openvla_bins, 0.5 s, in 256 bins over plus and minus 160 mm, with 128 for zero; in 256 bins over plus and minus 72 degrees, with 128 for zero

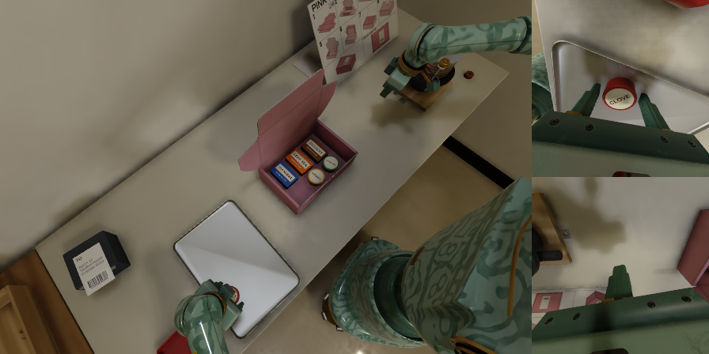R 373 -264 851, -9 28 96, -60 75 -27, 0. L -100 324 740, 16 23 96, -76 -59 27, 68. Base. Camera 827, -3 -39 -92

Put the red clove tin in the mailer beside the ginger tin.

128 128 128 128 128 128 0 128 128 129 128 128 128 105 128 128 128
